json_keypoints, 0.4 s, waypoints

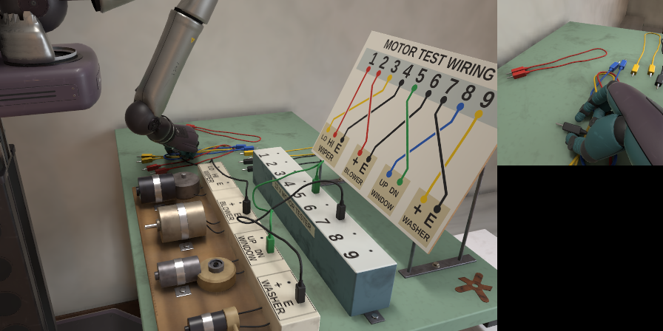R 332 163 13, -7 60 -79, 99 12 1, 10, tips 17 29 124, 16 64 125, 6 43 74, -10 40 66, -21 39 60. Base. Camera 148 -930 489, 30 85 -43, 94 -33 0
{"arm": {"points": [339.5, 90.3, 108.6, 316.8, 161.0, 13.2, 346.3, 164.5, 13.4], "thumb": [17.1, 29.1, 124.2], "index": [15.8, 64.4, 125.1], "middle": [6.3, 43.4, 73.9], "ring": [-9.8, 39.9, 66.0], "little": [-21.4, 39.1, 59.6]}, "base": [0.0, 0.0, 0.000]}

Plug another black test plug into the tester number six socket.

{"arm": {"points": [339.7, 91.6, 102.8, 321.5, 162.8, 7.4, 341.4, 165.0, 7.4], "thumb": [17.2, 46.2, 119.2], "index": [17.8, 47.9, 120.0], "middle": [6.3, 43.4, 70.9], "ring": [-9.8, 39.9, 63.0], "little": [-20.4, 39.1, 56.6]}, "base": [-0.1, -0.1, 0.000]}
